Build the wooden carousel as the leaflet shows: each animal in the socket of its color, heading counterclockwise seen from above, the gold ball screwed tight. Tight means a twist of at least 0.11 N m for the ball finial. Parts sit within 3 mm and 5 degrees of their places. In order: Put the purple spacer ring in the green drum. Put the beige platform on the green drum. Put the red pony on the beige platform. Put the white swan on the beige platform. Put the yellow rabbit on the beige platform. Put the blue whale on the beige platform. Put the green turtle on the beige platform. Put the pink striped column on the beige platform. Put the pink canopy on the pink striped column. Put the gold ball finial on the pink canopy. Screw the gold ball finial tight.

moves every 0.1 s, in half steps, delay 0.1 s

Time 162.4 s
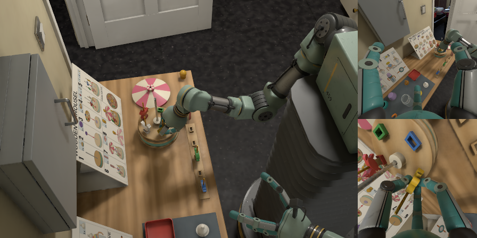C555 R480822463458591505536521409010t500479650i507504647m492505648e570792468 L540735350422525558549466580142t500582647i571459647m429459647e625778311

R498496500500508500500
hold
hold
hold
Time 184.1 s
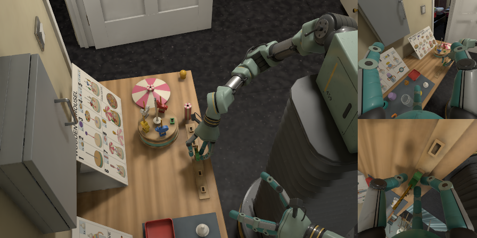C555 R514836445474589463596529504024t500469647i513508647m488507647e574785521 L540735351422525558549466580142t500582647i571459647m429459647e625778311

Rt500506501i496498500m504498500
Rt500507500i496498500m504498500
Rt500509499i497498500
Rt500509499
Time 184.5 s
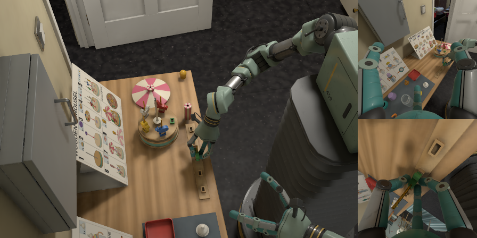C555 R514836445474589463596529504014t500476648i509506647m492505647e574785521 L540735351422525558549466580142t500582647i571459647m429459647e625778311

Rt500508498i497497499m502497499
Rt500509498i496495498m503495498
Rt500510498i496493498m503492498
Ri496491496m503491497
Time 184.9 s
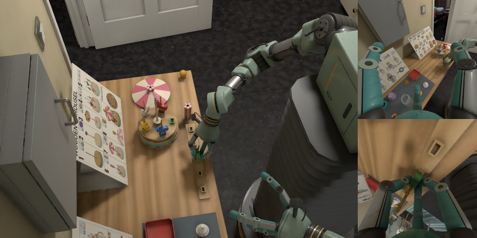C555 R514836445474589463596529504011t500480649i508506647m492506647e574785521 L540735351422525558549466580142t500582647i571459647m429459647e625778311

Ri496490496m504490497
R502496500t500510496i497491496m504490495
R502478500
R500458504
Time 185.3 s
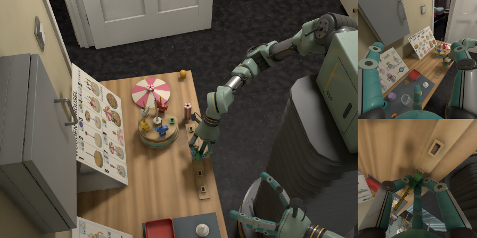C555 R514836445475589463596529504010t500479650i507505647m492505648e574785521 L540735351422525558549466580142t500582647i571459647m429459647e625778311

R490446515500502500500
R478446532500502498500
R464452554499502494500
R451454575499502494500e475458540
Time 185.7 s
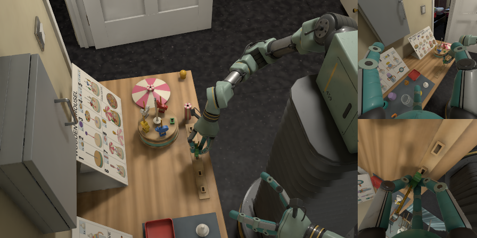C555 R513829447474589463596529503009t500478650i507504647m493504646e572782524 L540735351422525558549466580142t500582647i571459647m429459647e625778311

R442456588497504492500
R438454592497504492500
R435454595497506492500
R435454593499504492500
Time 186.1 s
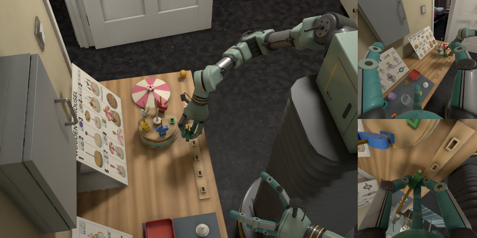C555 R503822461478590463597524501009t500478650i507504647m493504646e568774531 L540735351422525558549466580142t500582647i571459647m429459647e625779311

R440460588499504492500
R447468579499504494500
R464492556498504496500
R480514534
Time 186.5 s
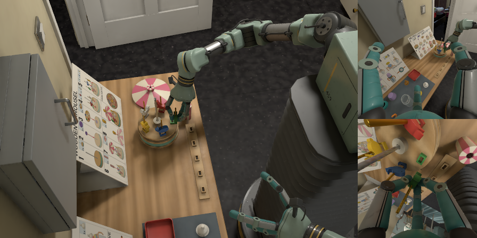C555 R492815476481591462598519498009t500478650i507504647m493504646e563765536 L540735351422525558549466580142t500582647i571459647m429459647e625779311

R494520513
hold
R502502500
hold
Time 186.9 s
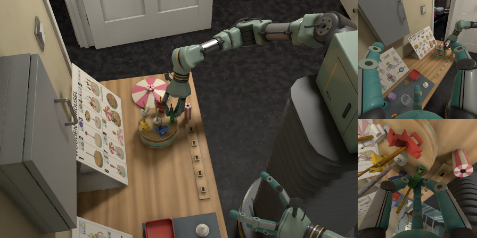C555 R490817480482591462598518497009t500478650i507504647m493504646e563765536 L540735351422525558549466580142t500582647i571459647m429459647e625779311

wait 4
R502496498
hold
hold
hold
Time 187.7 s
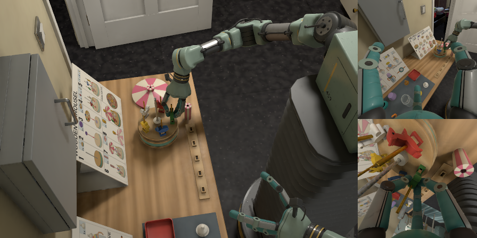C555 R490818480482591462598518497009t500478650i507504647m493504646e563765536 L540735351422525558549466580142t500582647i571459647m429459647e625779311

R502502502498496500500
R504504504498494498500
R504506502498494498500
R502506498
R502506496
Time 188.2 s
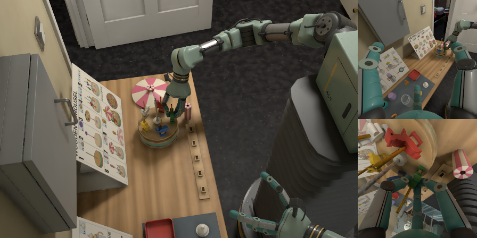C555 R490818481484591461598517499009t500478650i507504647m493504646e563765535 L540735351422525558549466580142t500582647i571459647m429459647e625779311

R503504494
R502504496
R502504498
hold
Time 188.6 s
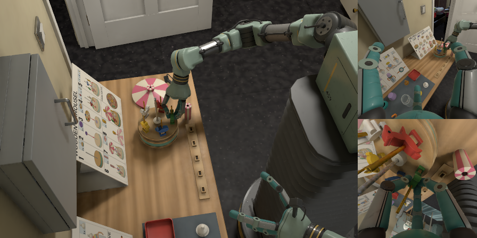C555 R490820480484591461598517500009t500478650i507504647m493504646e563766535 L540735351422525558549466580142t500582647i571459647m429459647e625779311

hold
hold
R502502500
R502504500
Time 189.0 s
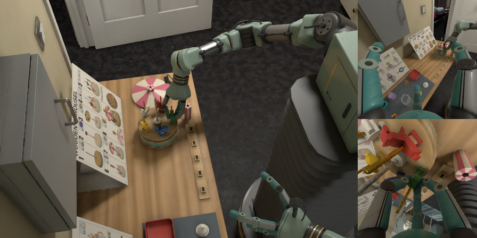C555 R490820480484591461598517500009t500478650i507504647m493504646e563766534 L540735351422525558549466580142t500582647i571459647m429459647e625779311

R502506500
R502504500
hold
hold
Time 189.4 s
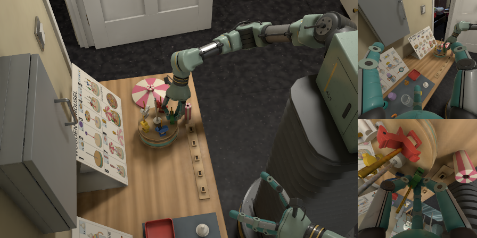C555 R490822480484591461598517500009t500478650i507504647m493504646e563767534 L540735351422525558549466580142t500582647i571459647m429459647e625779311

hold
Rt500495499i504502500m496502500
Rt500496499
Rt500496499
Rt500496499i504502500m496502500
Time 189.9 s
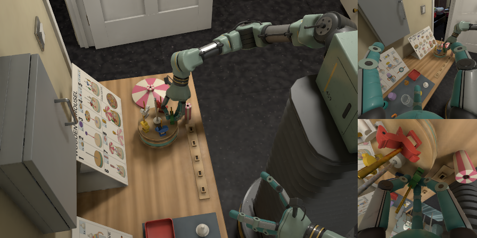C555 R490822480484591461598517500014t500475649i509505647m491505646e563767534 L540735351422525558549466580142t500582647i571459647m429459647e625779311

Rt500495499i504502500m497502500
Rt500496498i504503500m496503500
Rt500495498
Rt500494499
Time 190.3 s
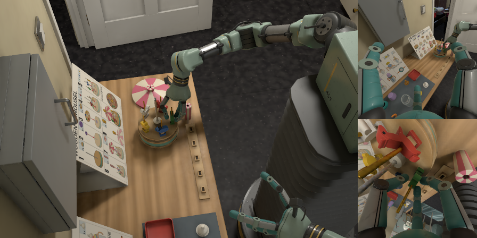C555 R490822480484591461598517500024t500470648i514507647m487507646e563767534 L540735351422525558549466580142t500582647i571459647m429459647e625779311

hold
hold
hold
hold
R506464501t500501500i515509500m485509501
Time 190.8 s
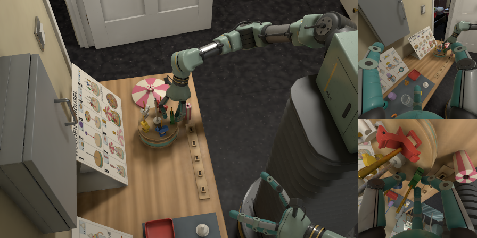C555 R490822480484591461598517500031t500464647i515509647m485509646e563767534 L540735351422525558549466580142t500582647i571459647m429459647e625779311

R508432501t500499500i517510500m483510501
R511402505498504500500e493462527
R517400510498510496500
R519426514497526490500
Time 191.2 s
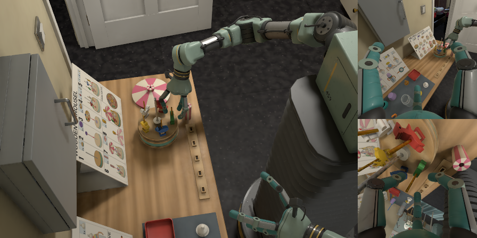C555 R491811480483590461598517499055t500464647i531518647m470518647e562763537 L540735351422525558549466580142t500582647i571459647m429459647e625779311

R517458514496544481500
R517488514495556475500
R515498514493562475500
R518502516495562475500
